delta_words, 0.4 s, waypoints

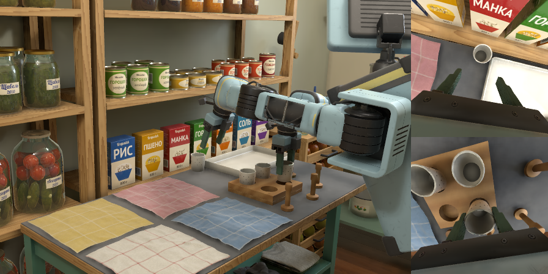R 280 496 1528, 0 100 -1, 65 1 76, 54. L 34 455 1690, -26 94 22, 66 0 75, 78. Base. Camera 575, 1 25 97, 100 -3 0

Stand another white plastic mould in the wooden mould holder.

R down 3 cw 1 close 2 L right 0 B501501500
